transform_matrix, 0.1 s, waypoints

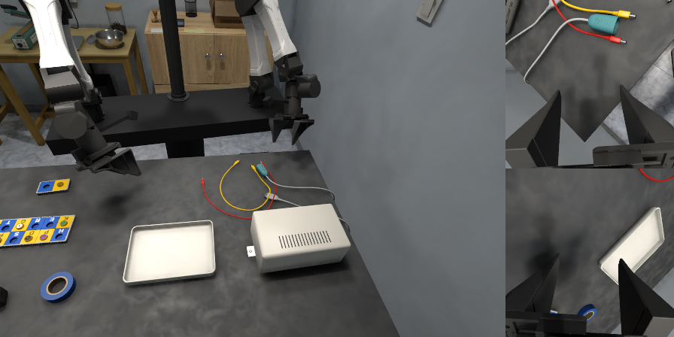R 401 -165 105, 40 30 -86, 67 55 50, 75. L 324 315 79, 53 -12 -84, -74 -54 -39, 75. Camera 973 -33 657, -66 25 -71, 28 96 8
right matrix: -0.629 0.665 0.402 0.401 0.777 0.553 0.301 -0.165 -0.022 0.502 -0.865 0.105; gripper: 0.075
left matrix: 0.408 -0.741 0.533 0.324 -0.830 -0.544 -0.121 0.315 0.379 -0.393 -0.837 0.079; gripper: 0.075

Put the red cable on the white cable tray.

right matrix: -0.763 0.503 0.406 0.412 0.634 0.706 0.315 -0.138 -0.128 0.498 -0.858 0.105
